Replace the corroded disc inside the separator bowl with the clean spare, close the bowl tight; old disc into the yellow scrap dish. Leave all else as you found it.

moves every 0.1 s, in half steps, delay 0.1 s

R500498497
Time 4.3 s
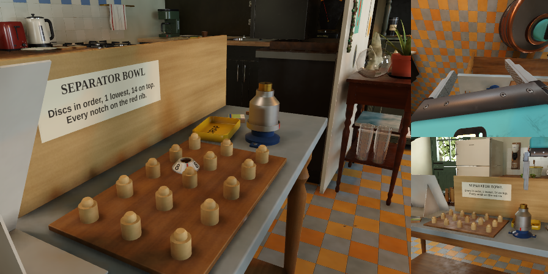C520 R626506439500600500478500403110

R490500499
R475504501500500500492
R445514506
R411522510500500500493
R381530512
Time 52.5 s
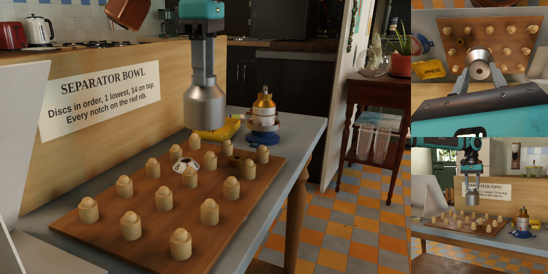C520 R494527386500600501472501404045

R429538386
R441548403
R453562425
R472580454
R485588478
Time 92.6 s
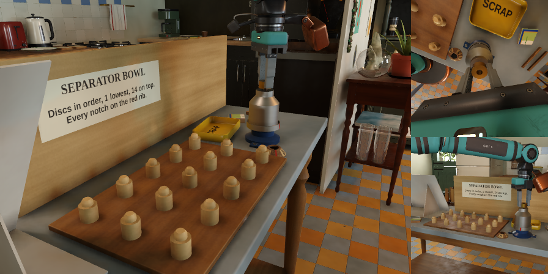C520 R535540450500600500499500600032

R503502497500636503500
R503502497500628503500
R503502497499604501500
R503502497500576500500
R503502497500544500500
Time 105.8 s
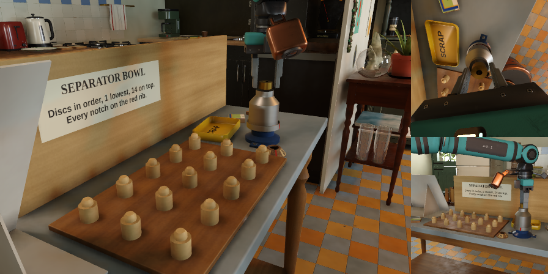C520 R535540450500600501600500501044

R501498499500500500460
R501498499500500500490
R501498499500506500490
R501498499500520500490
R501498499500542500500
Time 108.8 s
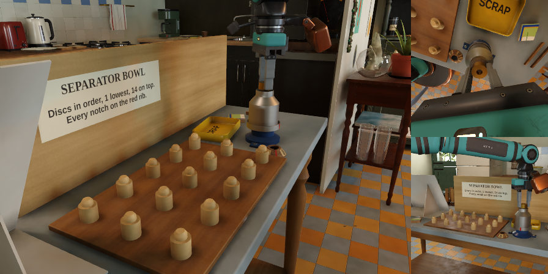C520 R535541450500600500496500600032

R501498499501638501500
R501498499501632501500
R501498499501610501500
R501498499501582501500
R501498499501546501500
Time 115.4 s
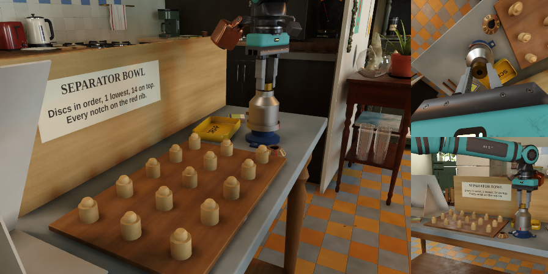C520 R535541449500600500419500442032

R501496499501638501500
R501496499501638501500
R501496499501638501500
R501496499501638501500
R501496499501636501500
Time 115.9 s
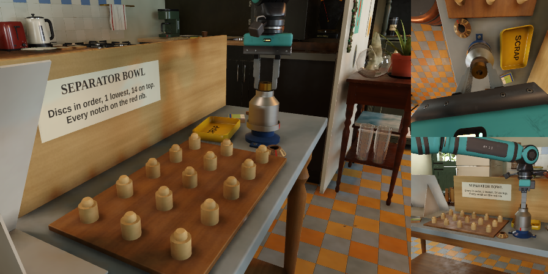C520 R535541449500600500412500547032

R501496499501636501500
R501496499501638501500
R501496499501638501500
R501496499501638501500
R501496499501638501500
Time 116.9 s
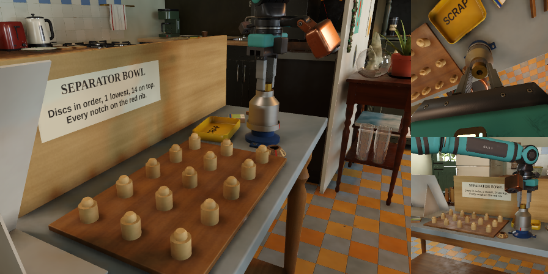C520 R535541450500600500576500565032

R503496497500538500500
hold
hold
hold
hold
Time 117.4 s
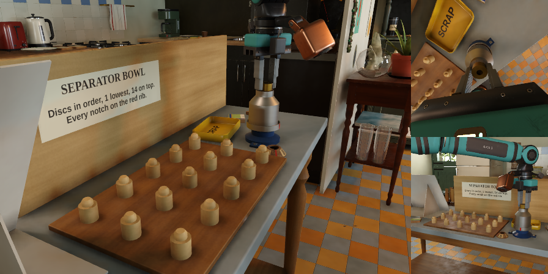C520 R535541450500600500586500551032

R503496497500500500512
hold
hold
hold
R501498499500492500500
R501498499500476500500
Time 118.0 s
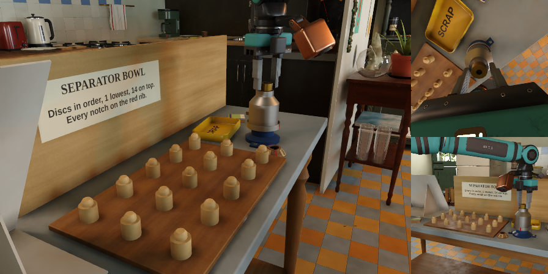C520 R535541450500600500586500551044

R501498499501450501500
R500496497501416501500
R500496497500388500500
R500496497501372499500
R501498499501364499500
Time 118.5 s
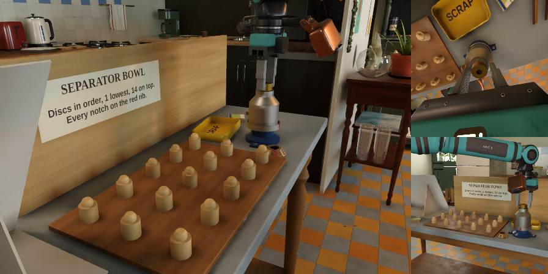C520 R535541450499600500550500587044

R503498497501362499500
R503498497501360499500
R501498499501362499500
R501496499501362501500
R501496499501362501500
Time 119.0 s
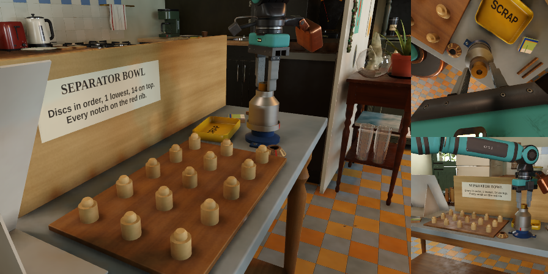C520 R535541450500600500453500588044

R503496497501360501500
R501498496503360500500
R501498496501362499500
R500498497500362500500
R501496499500362500500
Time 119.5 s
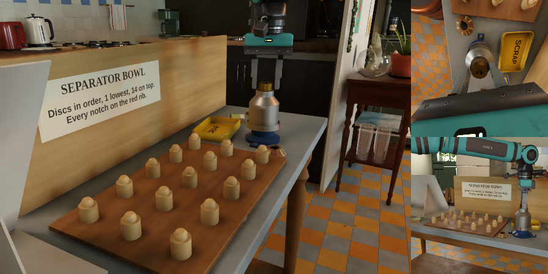C520 R535541450500600501400500507044

R501496499500360500500
R503496497501360501500
R503498497500362500500
R501498499500362500500
R501498499500362500500
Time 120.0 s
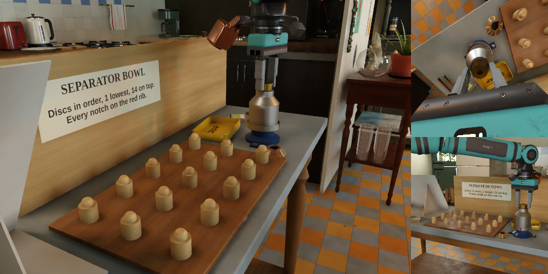C520 R535541450500600501442501419044

R501496499500362500500
R503496497500362500500
R503498497500360500500
R501498499500360500500
R501498499500360500500
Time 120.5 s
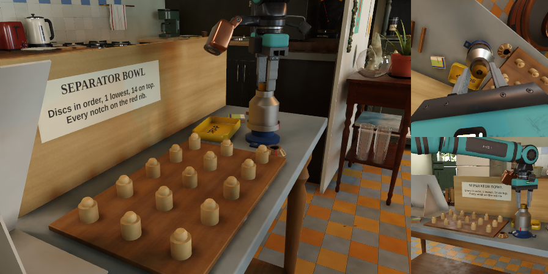C520 R535541450500600501538501408044

R501498499499362499500
R500498497500364497500
R500496497501376499500
R500496497500402500500
R503496497500434500500
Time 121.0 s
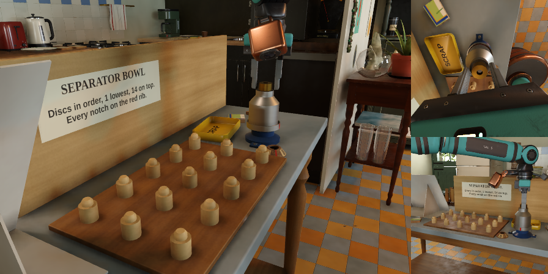C520 R535541450499600501598501480044

R501498499500464500500
R501498499501486499460
R501496499500496500460
R503496497500500500462
hold
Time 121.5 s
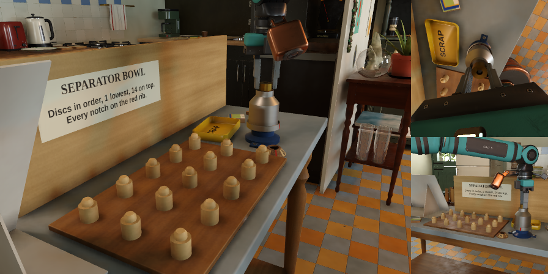C520 R535541450500600501600500502032

R503496497500506500500
R503496497500520500500
R503496497500544500500
R503496497500578500500
R503496497500608500500
R503496497499626501500
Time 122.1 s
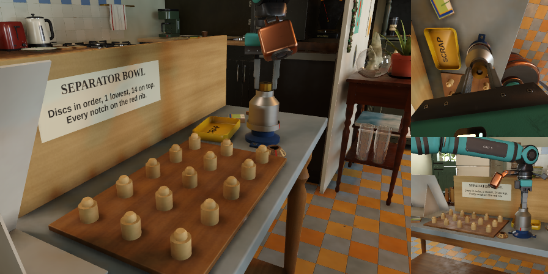C520 R535541450500600501596500472032

R500496497499634501500
R500496497499638501500
R500496497499638501500
R501496499499638501500
R501496499500636503500
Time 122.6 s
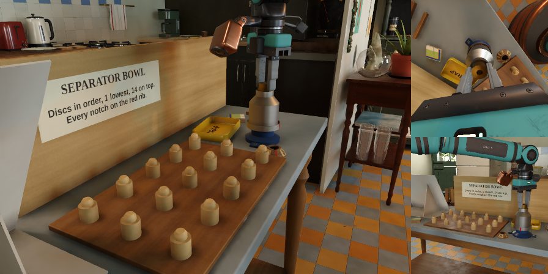C520 R535541450500600500531500405032

R501496499500630503500
R501496499501620501500
R501496499501600501500
R501496499501582501500
R501496499501568501500
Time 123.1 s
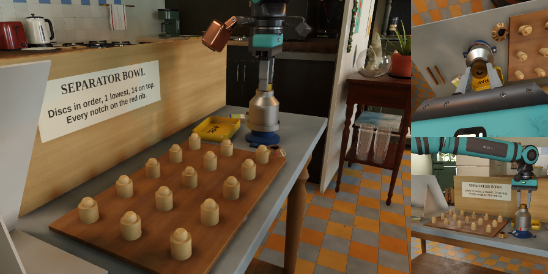C520 R535541449500600500447500415032

R501496499501562501500
R501496499501558501500
R501496499500554500500
R501496499500544500500
R501496499500534500500
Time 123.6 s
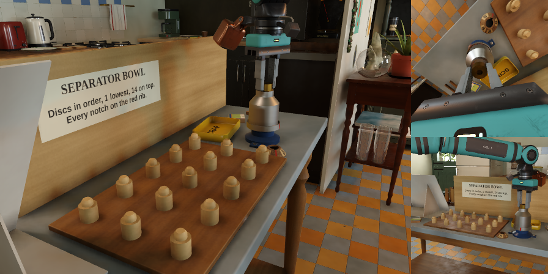C520 R535541450500600500419500442033

R501496499500522500500
hold
hold
hold
hold
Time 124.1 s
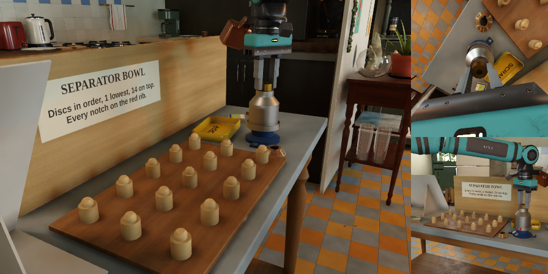C520 R535541450500600500411500454033

R503496497500502500519
hold
hold
R501498499
R501492496501498501500
R501480493501494501500
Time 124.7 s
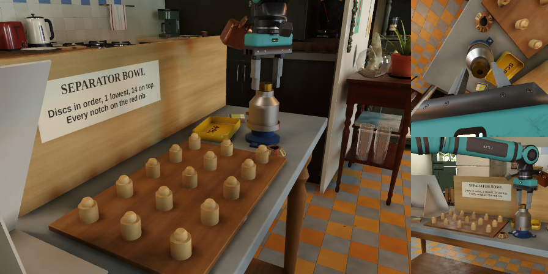C520 R535541450500600500411500455052

R502462480500478500500
R506444462501456499503
R507440440501426499505
R509446423500402500500
R510466419500386500500
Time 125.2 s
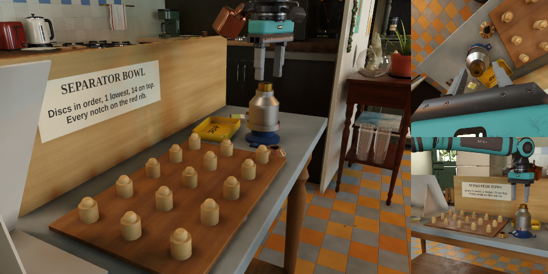C520 R536533443500600501428501431057

R511494428500380500500
R510528440500376500503
R507558455500376500500
R505584466499374499500
R503600473499376499500
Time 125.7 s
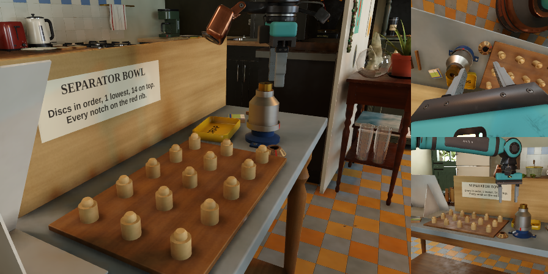C520 R537536430500600501508501400060

R502606477499378499504
R502606480500382500500
R502592483500398500500
R502570486500422500500
R501542490500450500500
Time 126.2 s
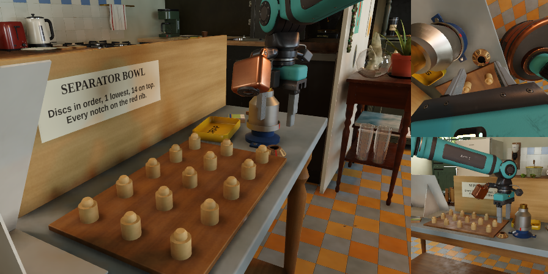C520 R538559426500600501582501443064

hold
R501506496
hold
hold
hold
R501504499
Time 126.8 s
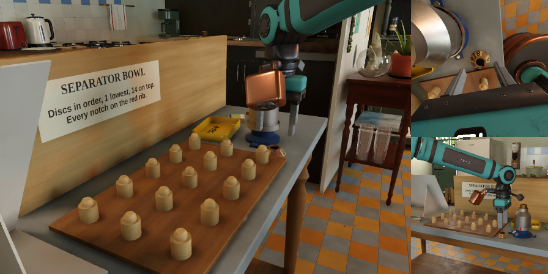C520 R538562425500600500588501453064

R501512499
R503530497
R503544497
R503552497
R501552496
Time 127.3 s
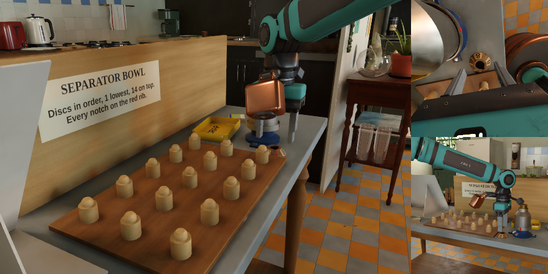C520 R538567425500600500588500452064

R501542496
R501530496
R501516499
hold
hold
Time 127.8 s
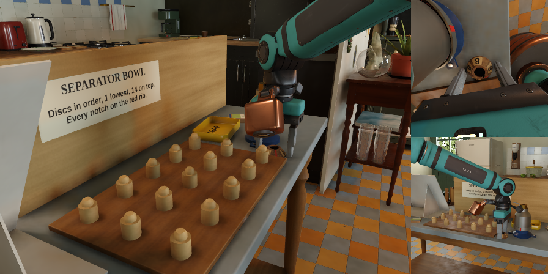C520 R538575425500600500588500452064

hold
R501496499500500500495
hold
hold
R501498499500500500495
hold
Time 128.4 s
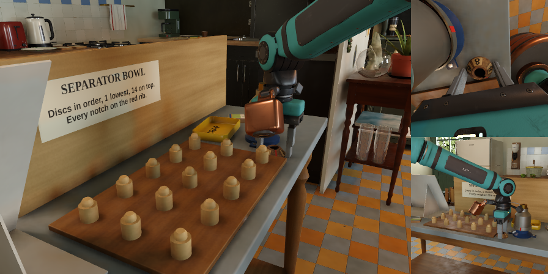C520 R538575425500600500588500452056

R501498499500500500495
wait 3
R501496496
hold
hold
R501494499
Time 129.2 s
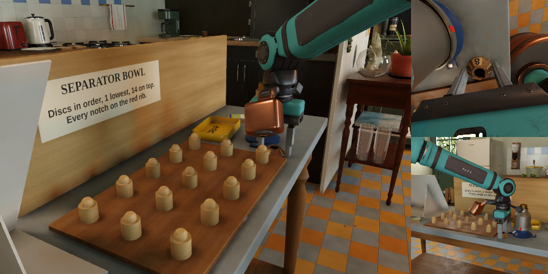C520 R538575425500600500588500452056

R501490499
R501474499
R501454499
R501442499
R501444499
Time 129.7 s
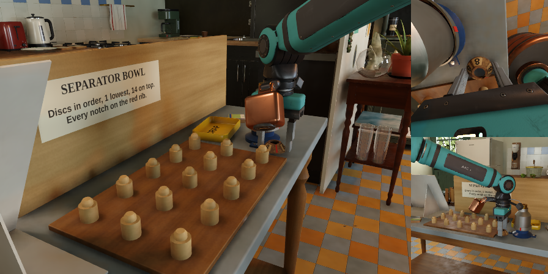C520 R538570425500600500588500452056

R501458499
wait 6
R500498497
hold
hold
R489492497
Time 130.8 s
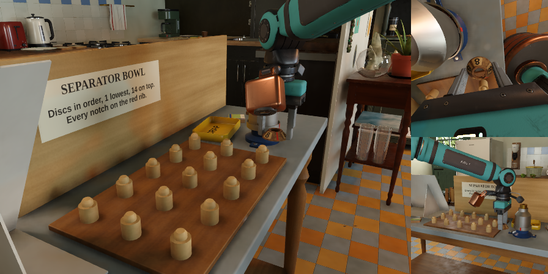C520 R538564425500600500588500452056

R473484499
R444476507
R417472518500498500500
R395476533500496500500
R385484549500494500500
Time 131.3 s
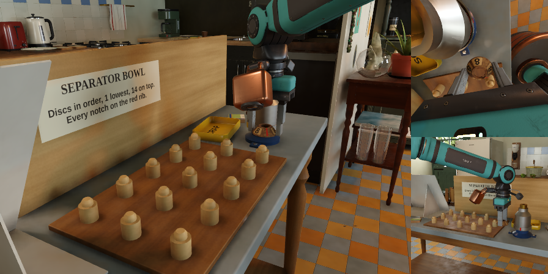C520 R530561426500600500588500452056

R391492563501494501500
R405498575500494503500
R429500590500492503500
R452506603501492501500
R476512612501492501500
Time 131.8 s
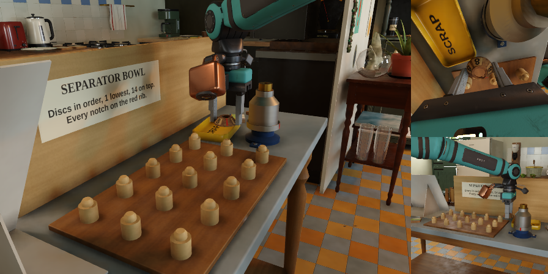C520 R507560442500600500590500457056

R495520611501494501500
R504538589500494500500
R506552563
R504556534
R503550514
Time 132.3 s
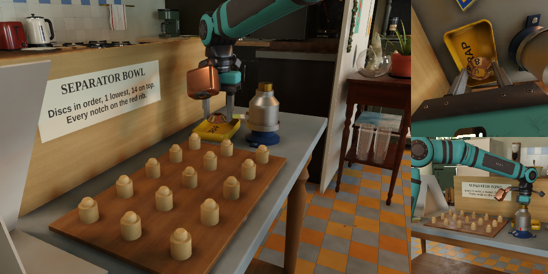C520 R506566461500600499592500461056

R501536501
R501522499
hold
R503502497
hold
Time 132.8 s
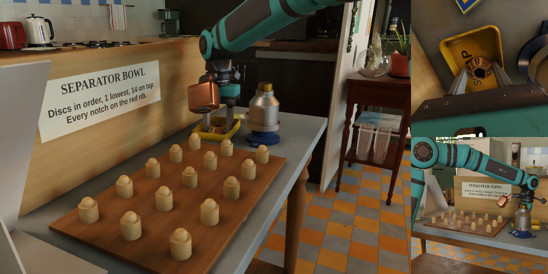C520 R506574463500600500592500461056

hold
hold
R500498497500500500510
R500498497500500500506
hold
